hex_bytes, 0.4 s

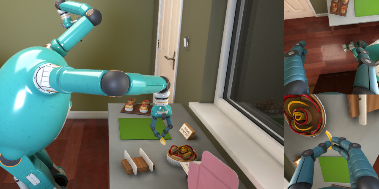R 112 538 1117, 6 100 1, -99 6 -12, 1, tips 0 -10 145, 12 8 147, -12 8 147. L -410 218 1753, 37 93 -1, -3 0 -100, 126, tips 0 75 145, 12 -74 147, -12 -74 147. Base. Camera 634, 1 30 95, 100 -5 0

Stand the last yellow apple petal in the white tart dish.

AC15F87BF8028057D3FFF800800800800800800800800800800800800800800800000800800800800800800800800800800800800
